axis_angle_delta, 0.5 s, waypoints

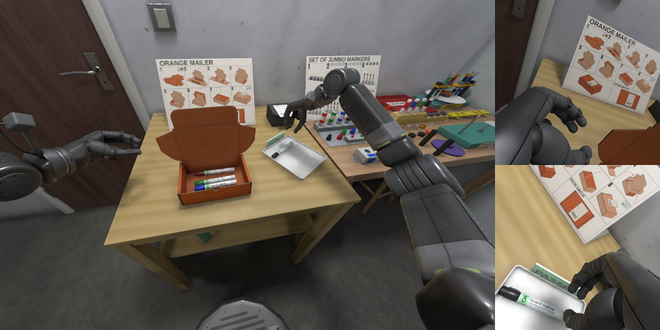R 660 -315 915, 0 0 -100, 90 44 0, 20, tips 15 29 124, 24 65 125, 6 64 125, -10 40 66, -21 39 59. L 578 206 957, 24 -85 -47, -96 -28 0, 25, tips 14 -27 124, 24 -67 126, 6 -67 125, -10 -41 66, -21 -39 60. Base. Head -12 36. Camera 160 -18 1267, 68 -17 -72, -21 -98 3

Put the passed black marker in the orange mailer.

right position: -0.7 2.3 -6.8; rotation: 0.32 -0.60 0.73 10.2; gripper: 3.0; thumb: 0.0 -0.5 0.0; index: 0.0 0.5 0.0; middle: 0.0 0.5 0.0; ring: 0.1 0.0 -0.1; little: 0.0 0.0 0.0
left position: 0.0 0.0 0.0; gripper: 2.4; thumb: 0.0 0.1 0.0; index: 0.0 0.0 0.0; middle: 0.0 0.1 0.0; ring: 0.0 0.0 -0.1; little: 0.1 0.0 -0.1
head: 0.1 0.0
